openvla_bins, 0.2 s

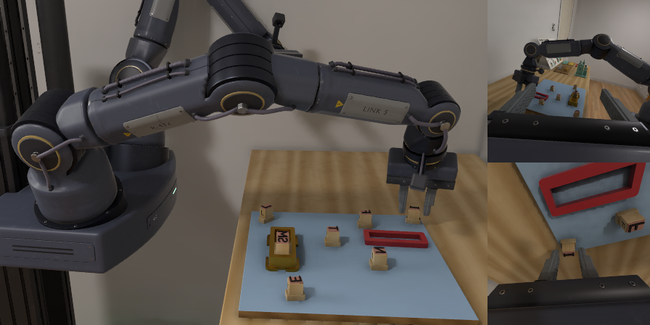R 316 81 943, 11 74 66, -96 -9 26, 32. L 86 -191 1066, 14 40 -91, -99 -2 -16, 110. Base. Camera 1236, 0 -94 -34

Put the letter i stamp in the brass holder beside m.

128 129 128 128 128 128 74 128 128 128 128 128 128 255 128 128 128
